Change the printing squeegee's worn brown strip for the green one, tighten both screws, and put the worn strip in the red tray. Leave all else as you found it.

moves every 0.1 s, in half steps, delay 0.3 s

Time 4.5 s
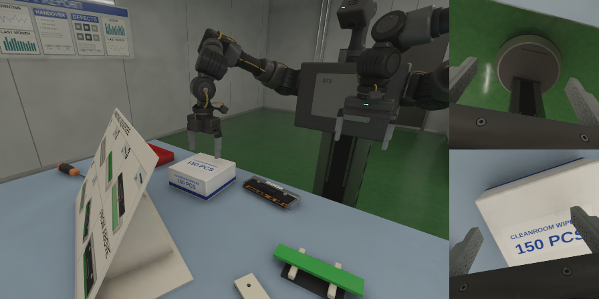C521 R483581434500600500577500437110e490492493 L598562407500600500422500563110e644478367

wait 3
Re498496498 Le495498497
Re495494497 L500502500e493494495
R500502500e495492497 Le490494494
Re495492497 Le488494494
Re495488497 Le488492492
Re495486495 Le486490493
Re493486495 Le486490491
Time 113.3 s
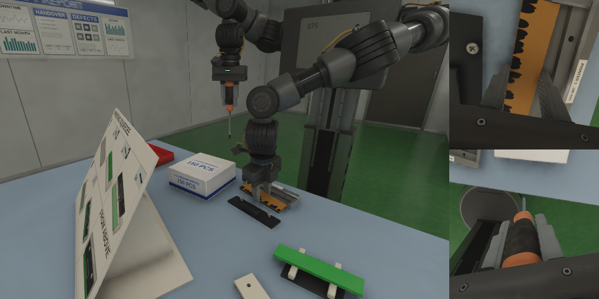C521 R505542451501600500404501529029e467441488 L529602399509598520577480561035e577501385

L506464490
L517460484498500500500
L536462471498498502500
L562464457497498505500e566458423
L580468445495496507500
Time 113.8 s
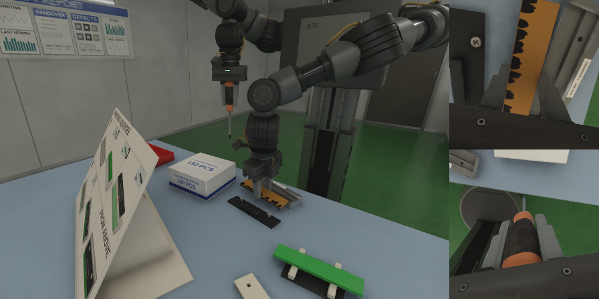C521 R505542451501600500404501529029e467441488 L531595397508598519577482561035e579497381

R502498500500500502500 L589468441494494508500
L590480438492494510500
L590500438491494512500
R500500500 L588520439490494510500
L589532441490494510500e599512457
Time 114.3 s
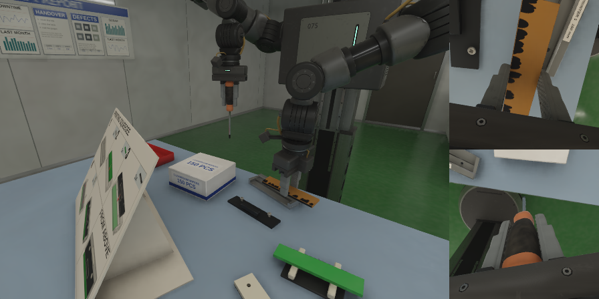C521 R505542451500600500404500529029e468441487 L550588384501599514576490564035e601488360

L580536447494496508500e587512468
L569538453495498505500
L548534468
L527530484
L513528493
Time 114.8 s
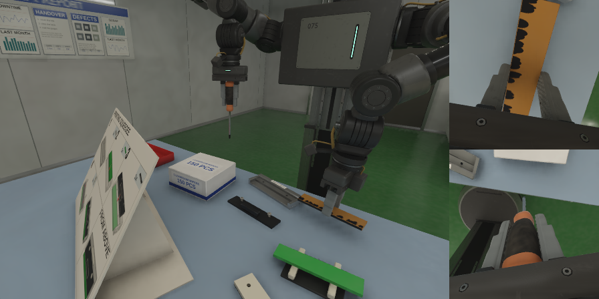C521 R505542451500600500404500529029e468441487 L571595369492599507573501568035e625491349

L505528497
L502520498
hold
hold
hold
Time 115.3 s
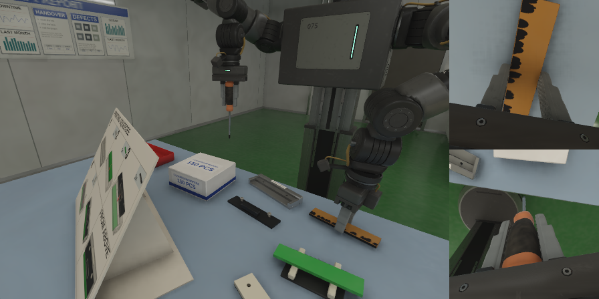C521 R505542451500600500404500529029e468441487 L575603367492599507573501568035e628496349

L500502502500498502517
hold
L500500500500500500500
hold
hold
hold
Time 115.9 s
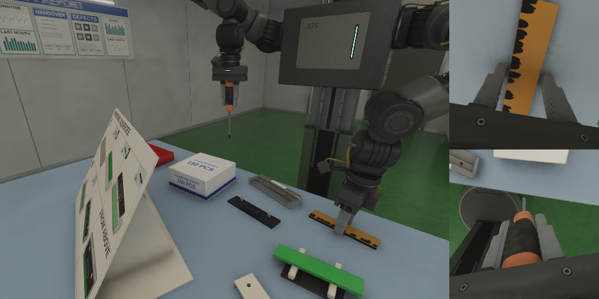C521 R505542451500600500404500529029e468441487 L575603367491599507573502568052e628497349

L500490498
L499474496
L489460480500498502500
L476458456500496502500
L464464432503492503500e485472499
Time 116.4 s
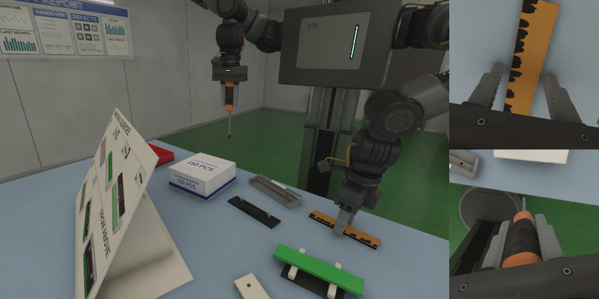C521 R505542451500600500404500529029e468441487 L575601366492599507573502568052e628495349

L454468418505486505500
L451470411508480506500
L449470411508478508500
L451472413508478508500
L454472414506482507500
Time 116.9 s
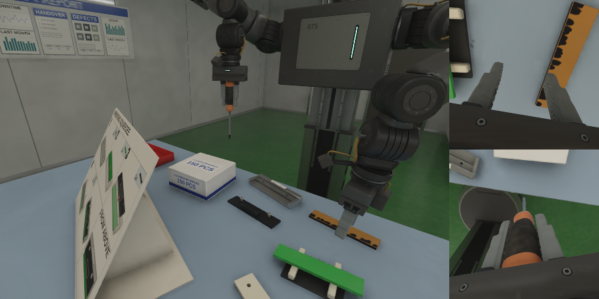C521 R505542451500600500404500529029e468441487 L564591347487599510564501577052e626489349

L458474425505488503500
L469482444502494502500
L480488466
L494496485498498500500
hold
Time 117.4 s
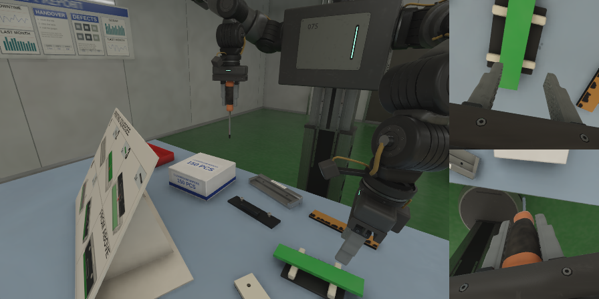C521 R505542451500600500404500529029e468441487 L554585329482597513555499583052e614490353

hold
hold
L495518505
L492536508
L492546508
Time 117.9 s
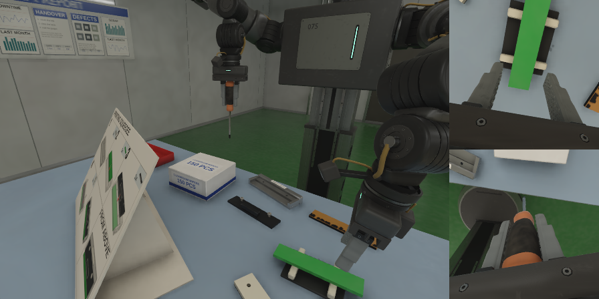C521 R505542451500600500404500529029e468441487 L553585327481597512554500584052e612490354

L495544505
L497536505
L498526502
L500520500
L500518500
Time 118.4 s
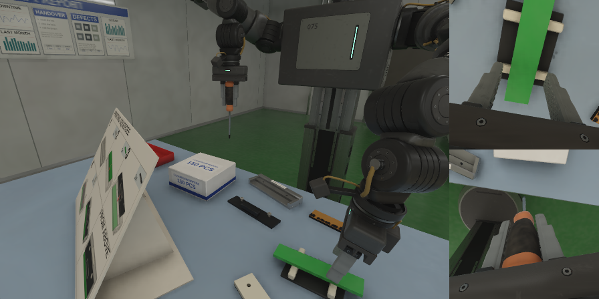C521 R505542451500600500404500529029e468441487 L552595329481597512555500584052e609498357

L500512500
hold
hold
hold
L500498500500500500460
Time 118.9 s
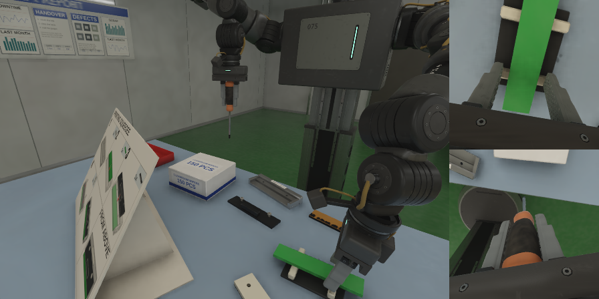C521 R505542451500600500404500529029e468441487 L552598329481597512555500584052e607501358

L500498500500500500460
L500500500500500500460
L500500502500500500464
hold
L500500500
L500490500
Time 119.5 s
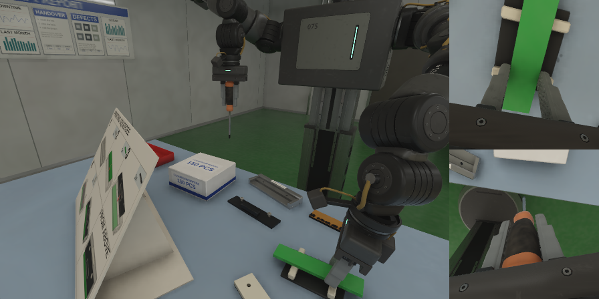C521 R505542451500600500404500529029e468441487 L552598329481597512555500584035e607501358

L499474506
L495464522e519462483
L486466548500502500500
L480474572500508500500
L475484590500512500500
